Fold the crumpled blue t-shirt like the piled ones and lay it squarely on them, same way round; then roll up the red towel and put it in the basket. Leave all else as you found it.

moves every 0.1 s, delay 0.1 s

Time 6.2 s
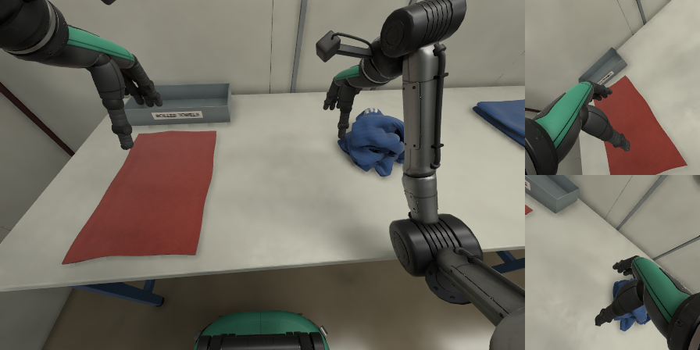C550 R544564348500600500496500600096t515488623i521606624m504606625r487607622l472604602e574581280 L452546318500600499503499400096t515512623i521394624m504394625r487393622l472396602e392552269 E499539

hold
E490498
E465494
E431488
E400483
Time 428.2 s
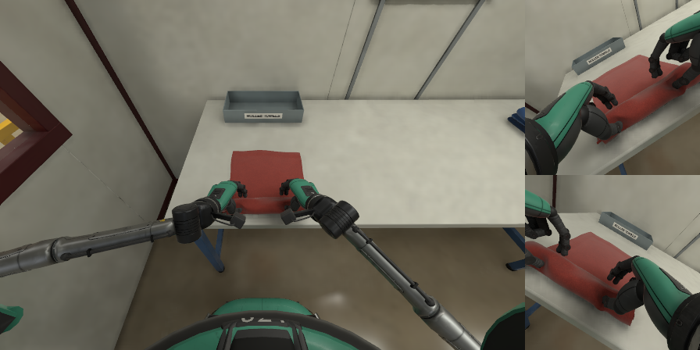C550 R519628330471593523486473595032t515523624i524571626m506570626r490541565l479539559e592598231 L484628327529593523487527405032t515477624i524429625m507429625r490459565l478461560e390570260 E500546

L500499500
R501499500 L500498500
R501498500t499499500 L500497500
R500496500 L500496500
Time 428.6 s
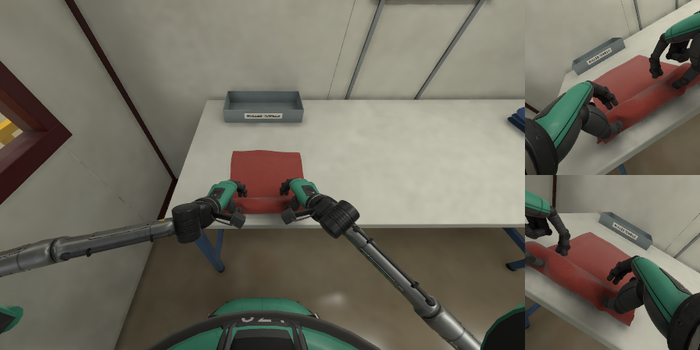C550 R519627330471593523486473595032t515523624i524570625m506570625r490541566l479539559e592598231 L484627327529593523487527405032t515477624i524430625m507430625r490459566l478461560e390570260 E500546

R500493500 L500494500
R500491499t500501500 L500491499
R500489498 L500489498
R500489496 L500489496500500499500
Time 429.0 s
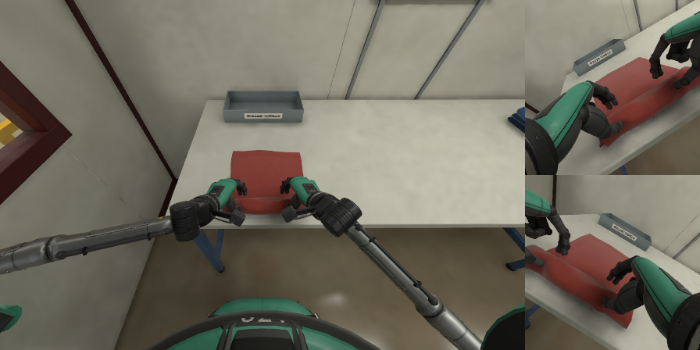C550 R519624330471593523486473595032t515523624i524570625m506570625r490541566l479539559e593598231 L484624327529593523487527405032t515477624i524430625m507430625r490459566l478461560e390569260 E500546

R501490493499500501500 L500491494499500499500
R502492490498500501500 L501493492
R502494490498500501500 L501494492498500499500
R502495492 L501495492
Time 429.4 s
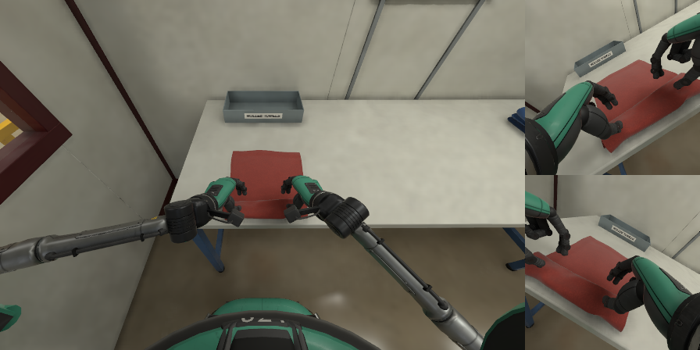C550 R520620326470593521486474596031t515524624i524570625m506570625r490541566l479539559e594597230 L485620325530593522487526404032t515477624i524430625m507430625r490459566l478461560e388567260 E500546

R501496494499500500500 L501496494
R500498495 L500497496499500500500
R500499497499500501500
hold
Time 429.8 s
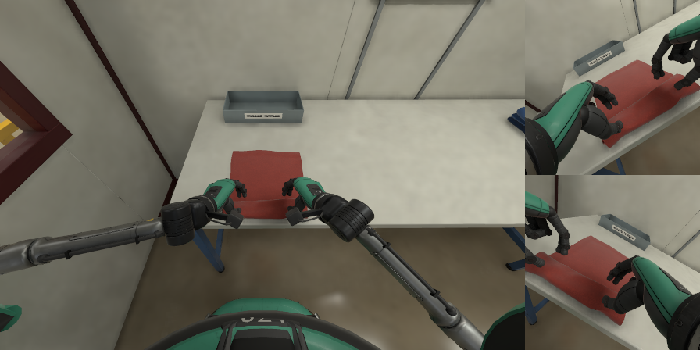C550 R520619324470593520487475596031t515524624i524570625m506570625r490541566l479539559e595596229 L485619322531593520487525404032t515477624i524430625m507430625r490459566l478461560e387566259 E500546

hold
R500500506499500500500 L500500505499500500500
R500500512498501499500 L501501512498500500500
R500500519496501499500 L501501519496500500500e505497513
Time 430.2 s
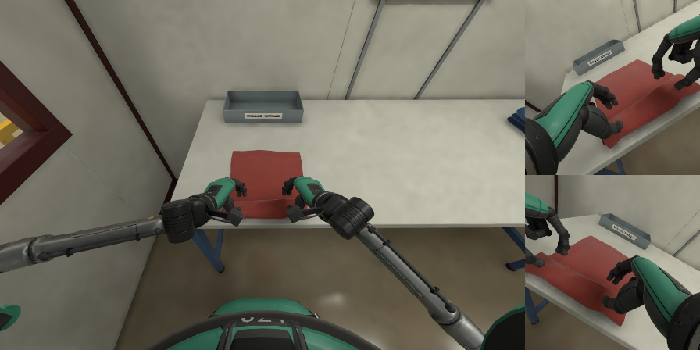C550 R520619325469593519487476596031t515524624i524570625m506570625r490541566l479539559e595596230 L485619324531593519487524404032t515477624i524430625m507430625r490459566l478461560e388566260 E500546

R501501524495501500500 L500501525495499500500e507496517
R501501529494501500500 L501500529495499500500
R500502531494501500500 L501501531494499501500
R500501532494501500500 L501501532493499501500
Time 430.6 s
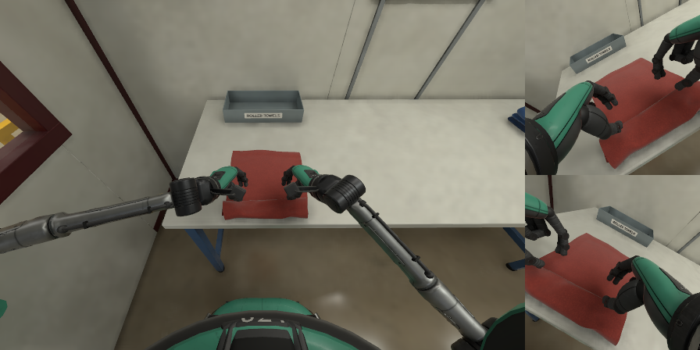C550 R521620336470595512488484598031t515524624i524570625m506570625r490541566l479539559e592598240 L485620334530595512488516402032t515477624i524430625m507430625r490459566l478461560e391565266 E500546

R501501532494501500500 L501501532494499500500
R501501532494501499500 L501501532494499500500
R501501532493501499500 L501501533494499500500
R500501532494501500500 L501501533494499501500e517494521
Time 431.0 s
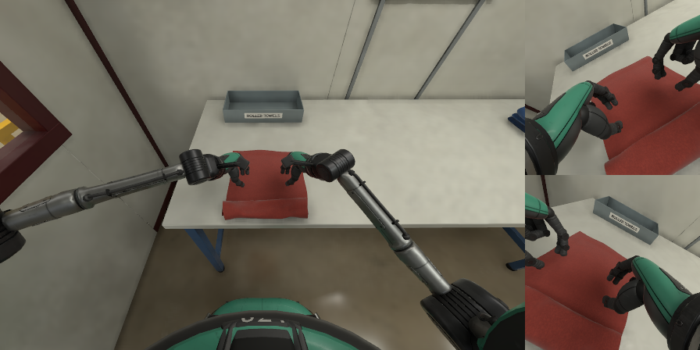C550 R521621349471596503489494599031t515524624i524570625m506570625r490541566l479539559e586597254 L486621348530595503489506401032t515477624i524430625m507430625r490459566l478461560e397565274 E500546

R500502532494502500500 L500502532494498501500e518494520
R501505530495502500500 L500505530495499500500e518497517
R501509527497501500500 L500510527496499500500
R500514520 L500514519
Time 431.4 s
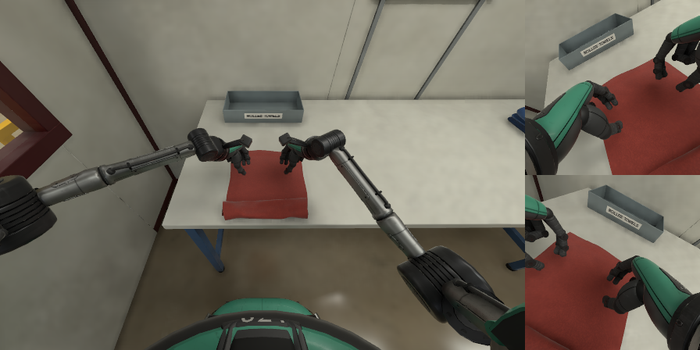C550 R521623363471596495491503600031t515524624i524570625m506570625r490541566l479539559e579594267 L486623361529595495490497400032t515477624i524430625m507430625r490459566l478461560e404563283 E500546

R500517512 L500516512
R501515505 L500515505
R500511502 L500512501
R500506500500500500500
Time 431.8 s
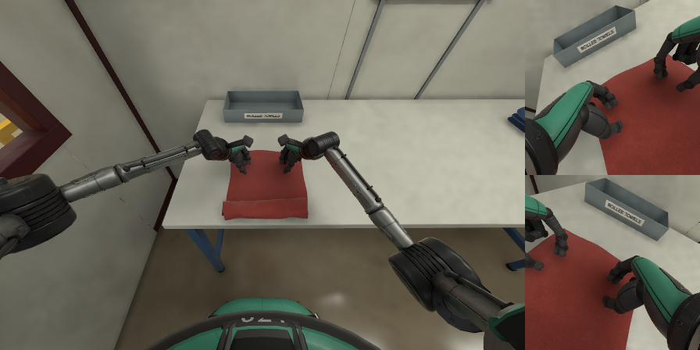C550 R521629367471596494491503600031t515524624i524570625m506570625r490541566l479539559e576592271 L486629366529596494491496400032t515477624i524430625m507430625r490459566l478461560e410565285 E500546

L500502500
hold
hold
L500500499
R500501499 L500501499
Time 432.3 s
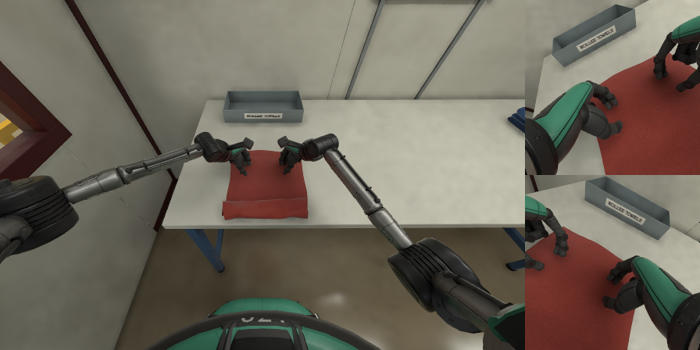C550 R521630367471596494491504600031t515524624i524570625m506570625r490541566l479539559e576593271 L486630366529596494491497400032t515477624i524430625m507430625r490459566l478461560e410566285 E500546

hold
R499502500 L500501500
R499502500 L501502500
R499502500
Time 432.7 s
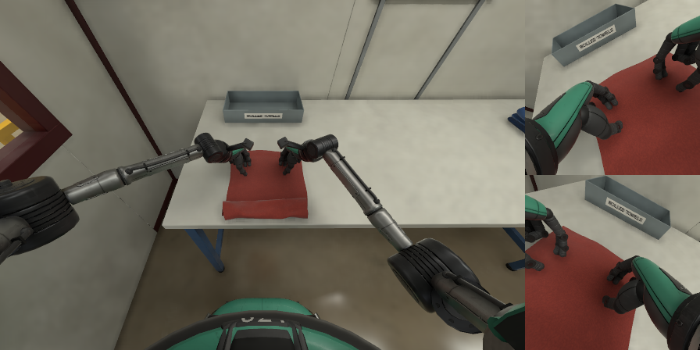C550 R521631367471596494491504600031t515524624i524570625m506570625r490541566l479539559e576593270 L486631366529596494491497400032t515477624i524430625m507430625r490459566l478461560e410566285 E500546

L501501500
R499501499 L501501500
R499502499 L501502499
L500502499
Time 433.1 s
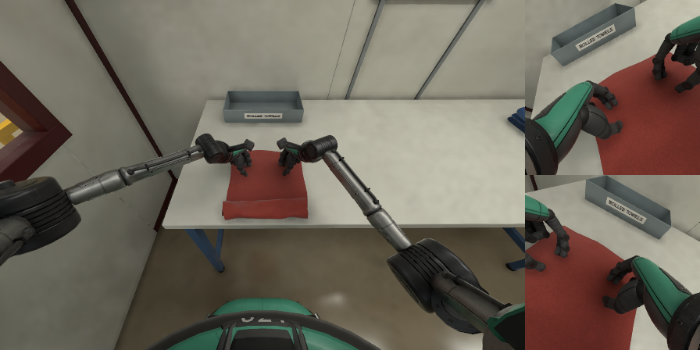C550 R520632367471596494491503600031t515524624i524570625m506570625r490541566l479539559e575593270 L486632366529596494491497400031t515477624i524430625m507430625r490459566l478461560e411567285 E500546

R500502500 L500502499
Rm500500501 L500502500
Lm499500500
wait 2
R500502501 L500502501m500499501
R500502503m500501501 L500502503
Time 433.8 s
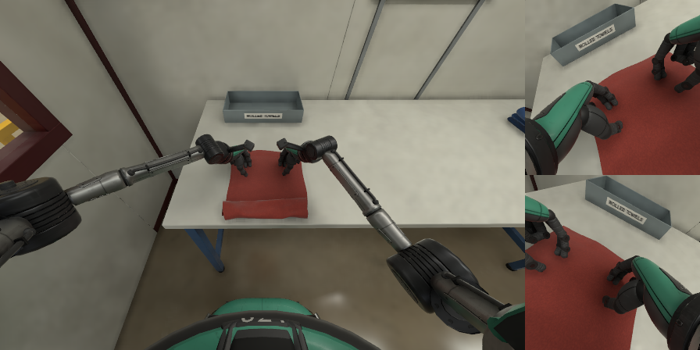C550 R520632368471596495491503600031t515524624i524570625m506569625r490541566l479539559e575593270 L486632366529596495491497400031t515477624i524430625m506431625r490459566l478461560e411567285 E500546

R500502507 L500502507
R500502511m500503501 L500502511m500497501
R500502514 L500502514
R500502515m500504501 L499502515m500495502
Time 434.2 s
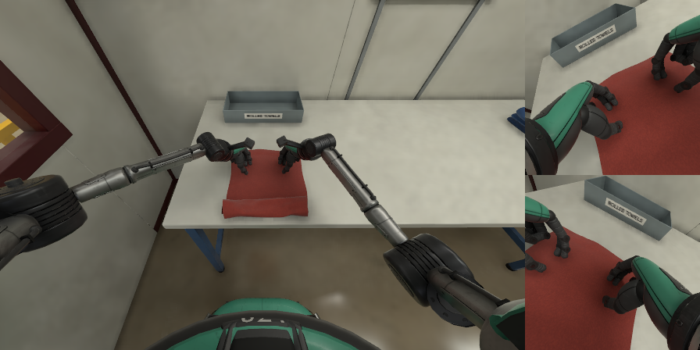C550 R520632371471596494491503600030t515524624i524570625m506567625r490541566l479539559e574592273 L486632369529596494491497400030t515477624i524430625m506433624r490459566l478461560e413567287 E500546

R500502515m500505502 L499502515
R501503516m500506502 L499503516m500494502
R501503516 L500503516m500494502
R500503516m500507502 L499503517
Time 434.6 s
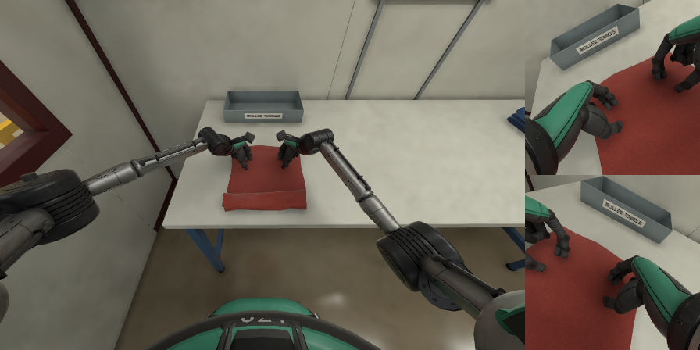C550 R520632378471596494491503600030t515524624i524570625m506568624r490541566l479539559e571589278 L486632376529595494491497400031t515477624i524430625m506432624r490459566l478461560e417566290 E500546

R500503517 L499503517m500494502
R500503517m500507502 L499503517m500493503
R501503516 L499503516
R501503516m500507503 L500503516
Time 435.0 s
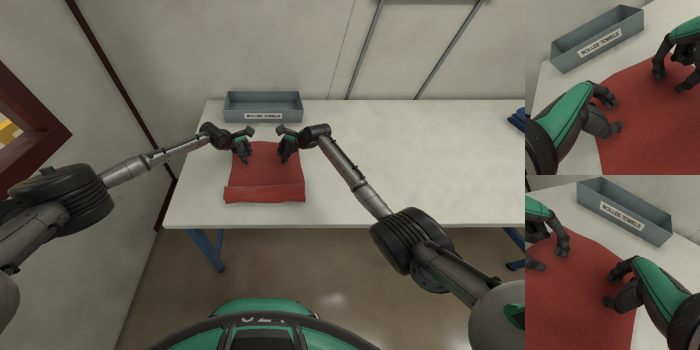C550 R520632384471596494491503600031t515524624i524570625m506569625r490541566l479539559e567585283 L486632383529595494491497400031t515477624i524430625m506431625r490459566l478461560e422566292 E500546

R501503516 L500504516
R501504517 L499504517
R500504516499500500500 L498504516m500493502
R501504514 L499504514
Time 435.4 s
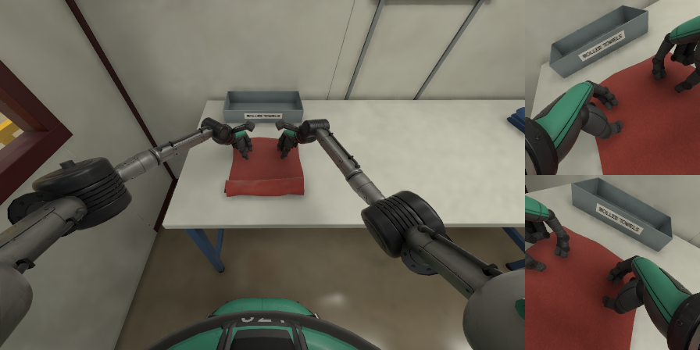C550 R520632391471596495491503600031t515524624i524570625m506570625r490541566l479539559e563580289 L486632389529595495491497400031t515477624i524430625m506430625r490459566l478461560e429565295 E500546

R501503511 L499504511
R501503508 L499504509499500501500
R500504505 L499503506
R500504503 Lm500494502
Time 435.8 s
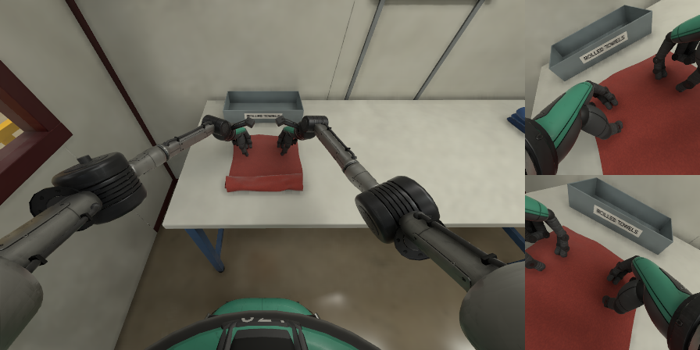C550 R520632395471596494491503600031t515524624i524570625m506570626r490541566l479539559e559574293 L486632393529596494491497400032t515477624i524430625m506430625r490459566l478461560e436564297 E500546

L500504501
Lm500495502
hold
R501501501t500501500i500499500m500501500 L500501500t500496500i500505500m500504501
R501496501t501510498i499495499m500496499r500500499 L500496500t501490498i499505499m500505499r500500499l501500499
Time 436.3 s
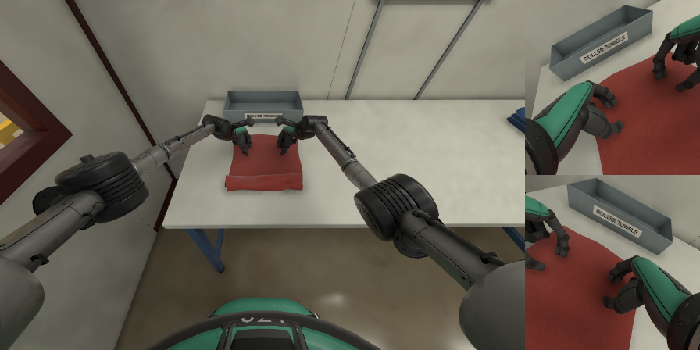C550 R520632395471596494491503600031t515524624i524570625m506570626r490541566l479539559e559573293 L486632394529596494491497400032t515477624i524430625m506429625r490459566l478461560e437564297 E500546

R501491499t500503500i500497500m500497500r500500501 L500491499t500499500i499502500m500503499r500500501l501500500
R500485496t500506499i500497499m500496499r500499500 L500486496t500495499i499503499m500505498r500501500
R500485489t501515495i499492498m500492497r500500498l500501498 L500485489t501485496i499509498m499509497r500500498l500500498
R500490481t500501500i500499500m500498500r500499500l500501500 L499490480500500499500t500499500i501500500m500501500r501500500l500500499
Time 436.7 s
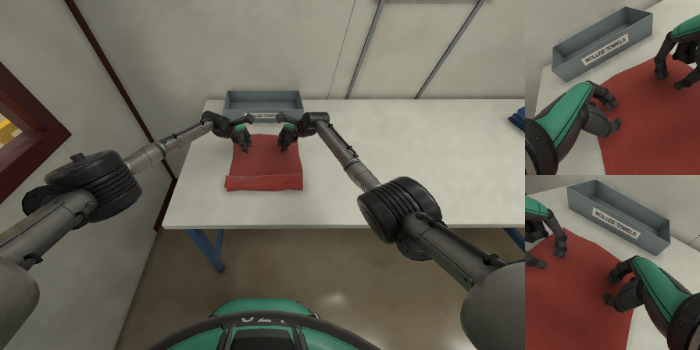C550 R520628394471596494491504600022t515529624i524566625m506567625r490540566l479539559e561575291 L486629392528596494491496400022t515471624i523434625m506434625r490460566l479461560e433563296 E500546

R500496475499500500500t501506498i500497499m500496499r500500499l500500499 L498496473499500499500t501493498i500503499m500503499r500500499l500500499
R499498473t499490503i501504501m500503502r500500502l501500501 L499498470t499510503i501495502m500495502r500500502l500500501
R499498473499500501500 L500497471499500499500i500497501
R499498473 L499498471e475499489
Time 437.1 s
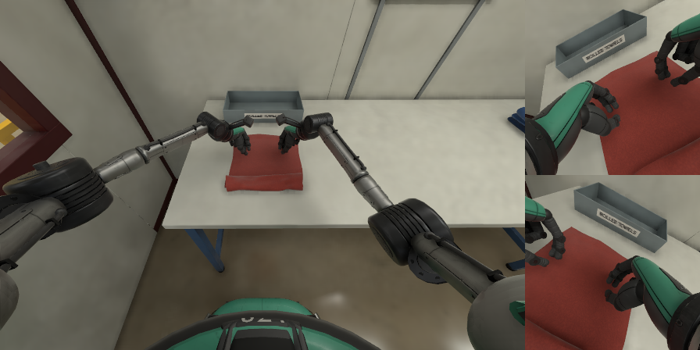C550 R520626384472596494491504600012t516536622i523563624m506563624r490540565l478539558e567583284 L485626382529596494492496400012t516464622i523437624m506438624r490460565l479461559e421564292 E500546

R499498473 L499498471
R499498472 L499498471499500499500
R499498473499500501500 L499498471
R500498473 L499498471
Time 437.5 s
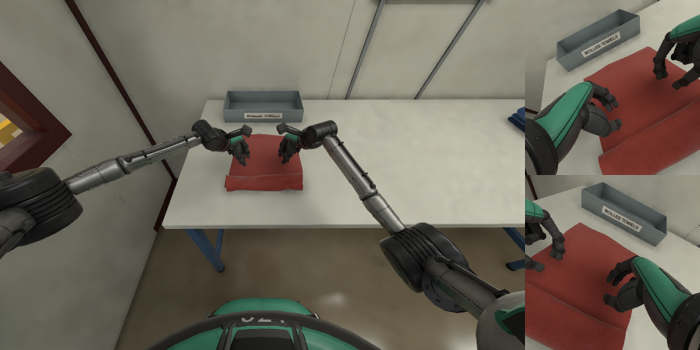C550 R520625373471595493492504600022t515528624i524566625m506565625r490540566l479539559e573590276 L485625370530595494492496400023t515472625i524434625m506434625r490460566l479461559e411564287 E500546

R499500475 L500499474
R499503479499499500500 L500503477
R499506484 L500505483499500500500
R500507489499500500500 L500507489
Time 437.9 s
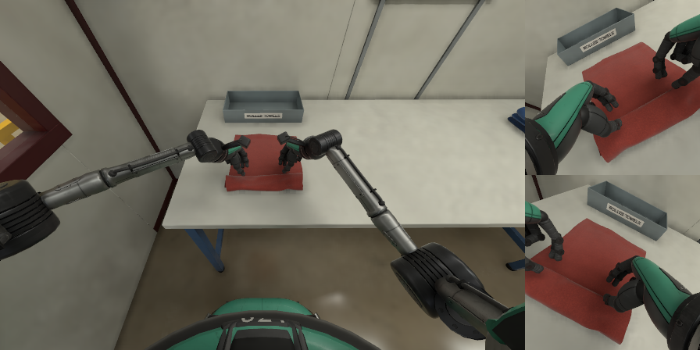C550 R519625362470595493491505600022t515528624i524566625m506565625r490540566l479539559e577594268 L485625359530595493492496400023t515472625i524434625m506434625r490460566l479461559e404565282 E500546

R500506494 L500506494
hold
hold
L500500500
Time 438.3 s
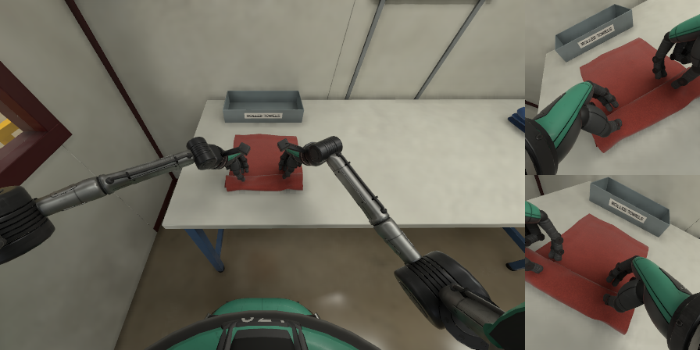C550 R520627359470595492492506599022t515528624i524566625m506565625r490540566l479539559e578595265 L485627355530595493492495400023t515472625i524434625m506434625r490460566l479461559e403566280 E500546

hold
R500500499 L500501500
R500502497 L500502500500501499500
R500504496 L500503500
R500504497 L500504500
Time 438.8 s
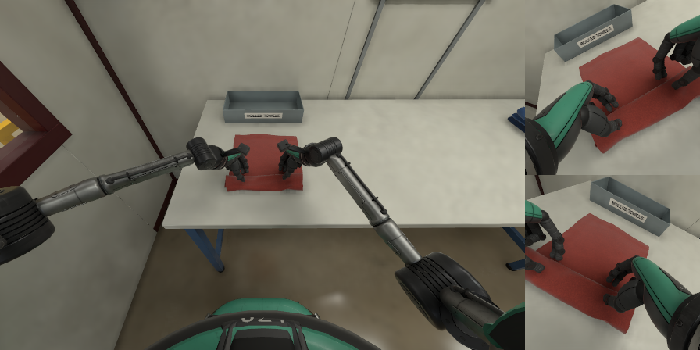C550 R520628358470595492491506599022t515528624i524566625m506565625r490540566l479539559e578595265 L485628355531595492491495401023t515472625i524434625m506434625r490460566l479461559e403566280 E500546

R500504498 L500505499
R500505498 L500505500
R500504499 L500504500
hold
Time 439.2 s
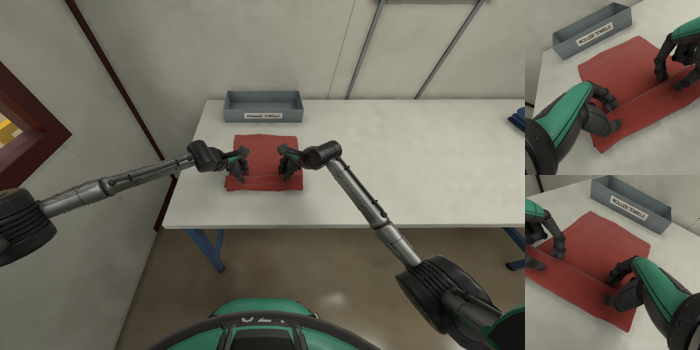C550 R520630357470595492491506599022t515528624i524566625m506565625r490540566l479539559e578596264 L485630355531595492491495401023t515472625i524434625m506434625r490460566l479461559e403567280 E500546

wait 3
R500500499
R500501499 L500500500
R500501500
L501501500
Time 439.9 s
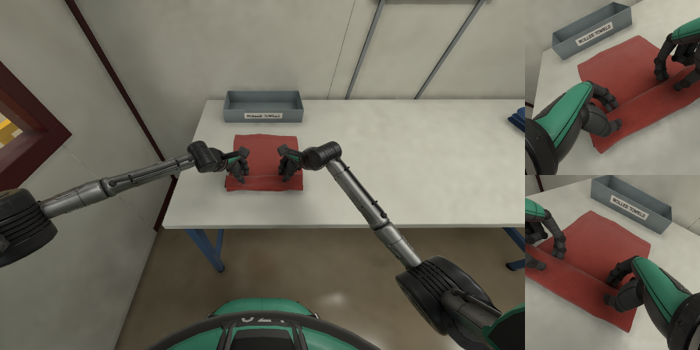C550 R520630357470595492491506599022t515528624i524566625m506565625r490540566l479539559e578596264 L485630355531595492491495401023t515472625i524434625m506434625r490460566l479461559e404567280 E500546

R499500500
hold
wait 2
R500501500
L500501500
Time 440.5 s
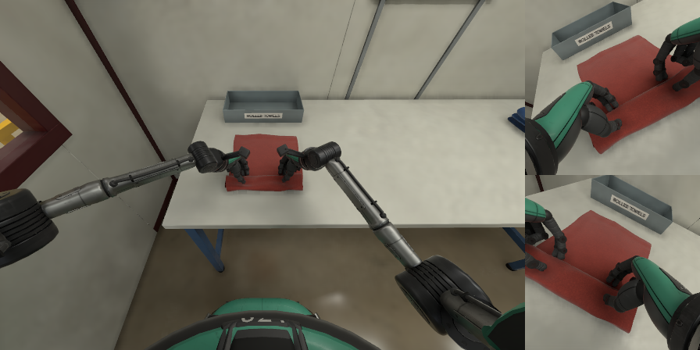C550 R519630357470595492491506599022t515528624i524566625m506565625r490540566l479539559e578596264 L485630355531595492491495401023t515472625i524434625m506434625r490460566l479461559e404567280 E500546

R500501499
R500501499 L501501499t500500499
R500501500 L501501499
R499501500t501499500
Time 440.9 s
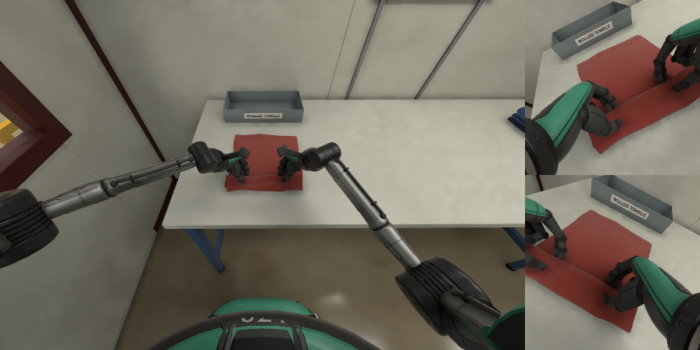C550 R519631357470595492491506599022t515528624i524566625m506565625r490540566l479539559e578596263 L485631355531595492491495401023t515472624i524434625m506434625r490460566l479461559e404567280 E500546

R499501500 L500501500
Lt500498500i500501500m500501500
L500501500t501493499i500503499m500503499r500500498l500500498
Lt501489497i499505498m500506498r500500497l501500497
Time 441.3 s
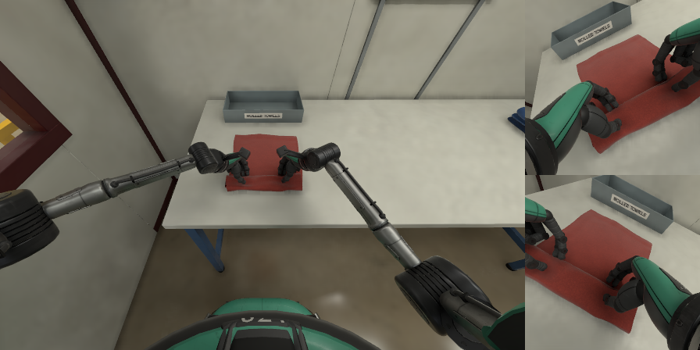C550 R519631357470595492491506599023t515528624i524566625m506565625r490540566l479539559e578596264 L485631355531595492491495401022t515471624i523435625m506435625r490460566l479461559e404568280 E500546

Lt501490498i499505499r500500497
Lt500496499i500502500m500503499r500500497l501499497
Lt500501501m500500501r500500497
Lt499502501r500500497l500500498
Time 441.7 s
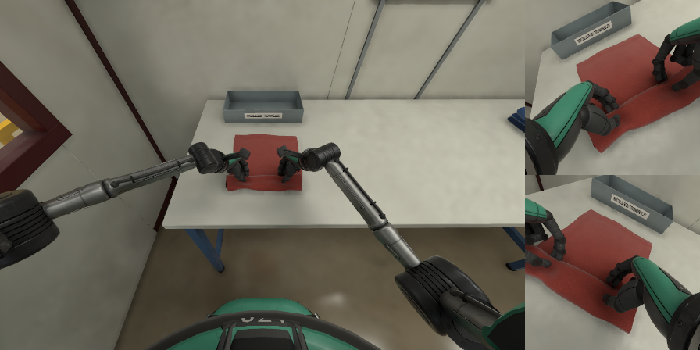C550 R519631357470595492491506599023t515528624i524566625m506565625r490540566l479539559e578596264 L485631355531595492491495401010t516464622i523439624m506439624r490460562l479460556e404568280 E500546

Rt500504500i500497500m500495500 Lt500492498i500504499m500505499r500499498l500499498
Lt502477491i498512497m500512495
Rt500504500i500496500m500495500 Lt504465481i497519493m499519491r500499498
Rt499504500i500496500m500495500 Lt504468482i497517493m499518491l500499498
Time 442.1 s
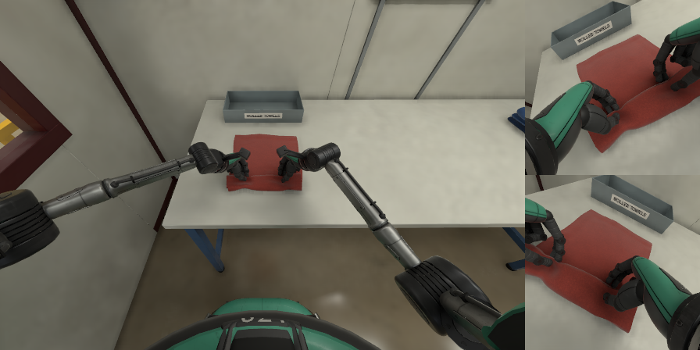C550 R519631357470595492491506599017t516530624i524563625m506561625r490540566l479539559e578596264 L485631355531595492491495401002t516459622i523443624m506441624r490459560l479459553e404568280 E500546

Rt499504500m500495500 Lt504468481i498517492m499517491r500499498
Rt499505500i500496501m500494500 Lt505467481i498518492m500517491r499499498
R500501500t500506499i500496500m500494499 Lm497518490
Rt500506500i500495500m500493499 Lt503466480i495518492m498518490r500499498
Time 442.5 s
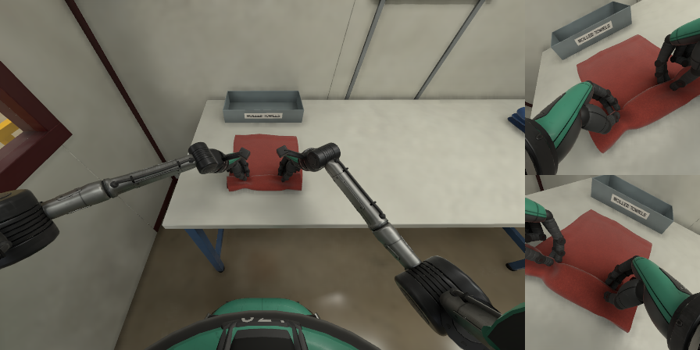C550 R519631357470595492491506599010t515533625i524559626m507557626r490540566l479539559e578596264 L485631355531595492491495401000t518458622i525444624m504445623r490458557l479458552e404568280 E500546

R500501500t500507500i500494500m500492499 Li495519492m502515492r500499499
Rt500502499i500494500 Lt503466480
R500501500i499493499m499497498 Lt503465479i493519491m500516491
R500501500i499492498 Li493520491m500517491
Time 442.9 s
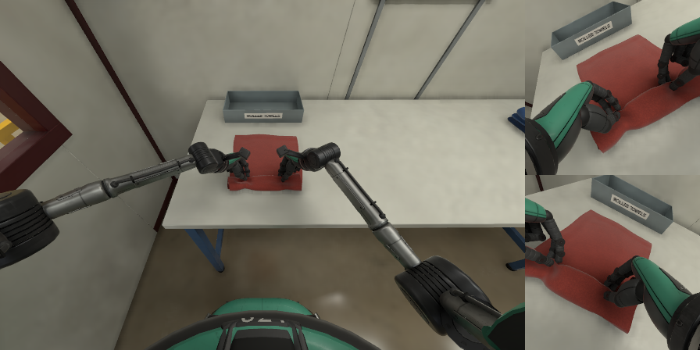C550 R519631357470595492491506599006t515532626i525554626m507553627r490540566l479539559e578596264 L485631355531595492491495401000t519458622i526444624m505447623r490457556l478458551e404568280 E500546

Rt501523493i497491496m498489494r500500498l500500499
Rt504538484i495485493m498481490r500500497l500500497 Lt502464479
Rt506548474i494480489m498476486r500500497 Li493520491m500517490
Ri495478488r500500497l501500497 Lt503463478
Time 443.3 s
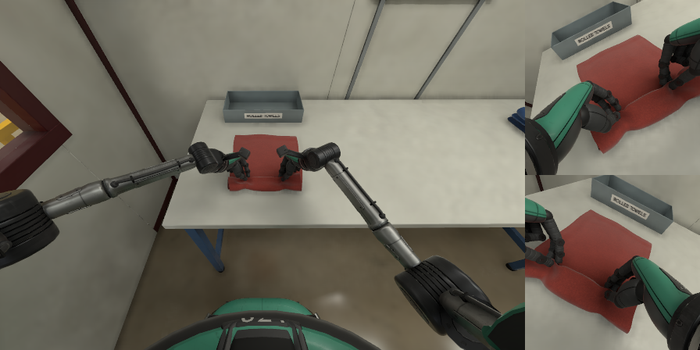C550 R519631357470595492491506599001t514536625i521552626m506551626r490540564l479540557e578596264 L485631355531595492491495401000t519459623i527445625m505448623r490457556l478458551e404568280 E500546

Rt507545474r500500497 L500501500i494521490
Rr500500497l501501498 Lt504463478i496523490
R500501500r500500497l500500498 L499501501i497523489
Rl500500498
